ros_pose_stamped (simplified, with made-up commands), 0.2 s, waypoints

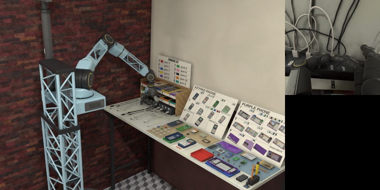R 804 214 34, 13 7 -99, -19 98 4, 7, tips 0 -18 159, 30 95 176, 0 13 160, -30 95 176. Camera -784 -1840 1063, 55 76 -34, 81 -58 1
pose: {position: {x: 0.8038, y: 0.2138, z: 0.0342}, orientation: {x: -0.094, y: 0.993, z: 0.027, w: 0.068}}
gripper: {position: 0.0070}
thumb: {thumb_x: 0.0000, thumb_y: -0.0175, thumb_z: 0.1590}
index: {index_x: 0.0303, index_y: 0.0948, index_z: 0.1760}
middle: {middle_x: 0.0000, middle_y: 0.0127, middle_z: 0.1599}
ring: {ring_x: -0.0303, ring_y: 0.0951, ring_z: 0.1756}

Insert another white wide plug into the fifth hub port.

pose: {position: {x: 0.8096, y: 0.2148, z: 0.0334}, orientation: {x: -0.095, y: 0.993, z: 0.027, w: 0.071}}
gripper: {position: 0.0000}
thumb: {thumb_x: 0.0000, thumb_y: -0.0014, thumb_z: 0.1487}
index: {index_x: 0.0303, index_y: 0.0949, index_z: 0.1759}
middle: {middle_x: 0.0000, middle_y: -0.0105, middle_z: 0.1445}
ring: {ring_x: -0.0303, ring_y: 0.0952, ring_z: 0.1755}
